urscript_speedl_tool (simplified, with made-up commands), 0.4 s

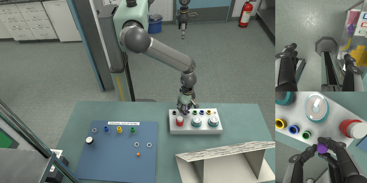R 177 857 671, 1 100 2, -89 2 -45, 22, tips 0 -17 145, 23 0 144, 0 23 147, -23 -3 142. L 256 710 1289, 0 100 0, -14 0 -99, 126, tips 0 76 145, 23 -74 147, 0 -74 147, -23 -74 147. Base. Camera 945, -9 71 70, 99 12 0

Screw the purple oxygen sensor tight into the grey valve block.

right: speedl(in_tool([0.001, -0.001, 0.001, 0.00, 0.01, 2.00]), a=5)
right: rq_move(239)
right: set_thumb([0.000, 0.000, 0.000])
right: set_index([0.000, 0.000, 0.000])
right: set_middle([0.000, 0.000, 0.000])
right: set_ring([0.000, 0.000, 0.000])
left: speedl(in_tool([0.000, 0.001, 0.000, 0.00, 0.00, 0.00]), a=5)
left: rq_move(0)
left: set_thumb([0.000, 0.000, 0.000])
left: set_index([0.000, 0.000, 0.000])
left: set_middle([0.000, 0.000, 0.000])
left: set_ring([0.000, 0.000, 0.000])
set_base([0.000, 0.000, 0.000])
